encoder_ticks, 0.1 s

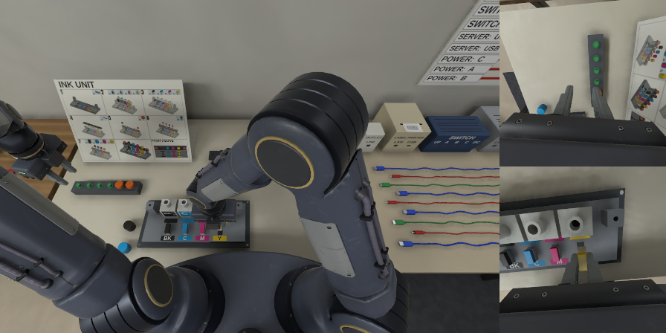R joints -61 52 -9 113 -9 32 64, 269 91 883, 0 -1 -100, -2 -100 1, 13. L joints 23 22 -24 89 -6 56 39, 377 528 973, 0 0 -100, 99 -17 0, 32. Torso joints 541. Base. Head 0 57. Camera 41 3 1544, 54 0 -84, 0 -100 0
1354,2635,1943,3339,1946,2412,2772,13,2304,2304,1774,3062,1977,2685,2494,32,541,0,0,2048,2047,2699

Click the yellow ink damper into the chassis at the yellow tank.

1356,2677,1947,3339,1944,2368,2770,0,2304,2303,1774,3062,1977,2685,2494,32,541,0,0,2048,2047,2699
